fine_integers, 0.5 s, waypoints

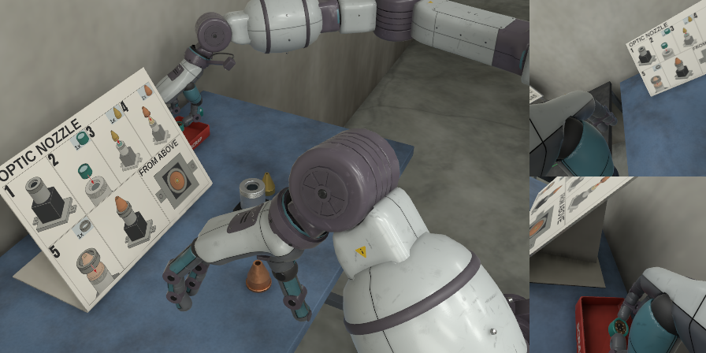R 1004 -210 842, 2 2 -100, 77 64 3, 11, tips 24 36 133, 26 79 135, 9 56 79. L 626 497 1097, 0 0 -100, -100 0 0, 119, tips 21 14 152, 30 -130 154, 6 -130 154. Base. Camera 465 975 1674, 21 -76 -61, -97 -24 -3
100426,-21011,84157,13350,28346,398,1124,2434,3576,13259,2616,7859,13486,880,5620,7889,62624,49674,109658,22210,-22206,3,11900,2139,1350,15194,2993,-12958,15361,581,-13009,15449,0,0,0

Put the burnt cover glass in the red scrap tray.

100375,-21056,80838,13339,28318,477,0,2455,4116,13050,2723,7202,13243,882,5629,7891,62622,49672,109666,22213,-22207,-1,11900,2138,1350,15194,2994,-12957,15361,581,-13009,15449,8,-10,-3
